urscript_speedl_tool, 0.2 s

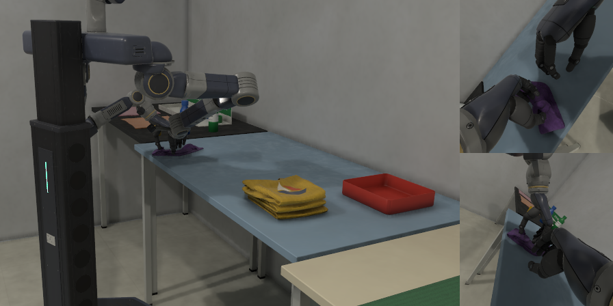R -216 516 2043, -6 91 42, -13 -42 90, 20, tips 15 29 124, 21 64 125, 4 65 125, -13 65 122, -28 67 109. L -253 529 2133, 6 100 1, -100 6 -7, 40, tips 15 -20 124, 21 -74 125, 4 -75 125, -12 -73 122, -28 -75 109. Base. Camera 564, 1 25 97, 100 -2 0

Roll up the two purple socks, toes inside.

speedl(in_tool([0.000, 0.000, 0.000, 0.00, 0.00, 0.00]), a=5) # right
rq_move(201) # right
set_thumb([0.000, 0.000, 0.000]) # right
set_index([0.000, 0.000, 0.000]) # right
set_middle([0.000, 0.000, 0.000]) # right
set_ring([0.000, 0.000, 0.000]) # right
set_little([0.000, 0.000, 0.000]) # right
speedl(in_tool([0.000, 0.028, -0.005, -0.08, 0.03, 0.00]), a=5) # left
rq_move(169) # left
set_thumb([0.006, -0.031, -0.005]) # left
set_index([0.000, 0.014, -0.005]) # left
set_middle([0.000, 0.000, 0.000]) # left
set_ring([0.000, 0.023, 0.000]) # left
set_little([0.000, 0.022, 0.000]) # left
set_base([0.000, 0.000, 0.00])
